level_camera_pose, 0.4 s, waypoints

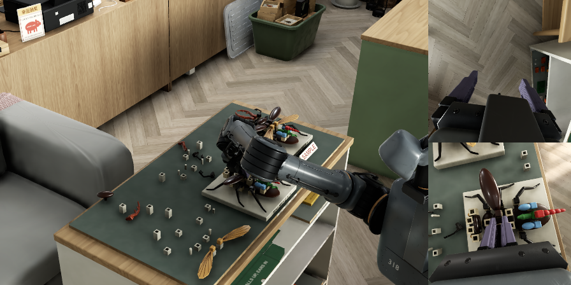R 124 1175 1670, 27 87 41, 84 -1 -54, 13. L 194 1403 929, 0 100 0, -55 0 84, 94. Base. Camera 2110, 1 54 84, 100 -2 0
R531794667527587541584499446013 L548851482500600500445500584094 B500500500

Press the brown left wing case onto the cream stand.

R531793667528586542584499445000 L549851482500600500445500584094 B501499500
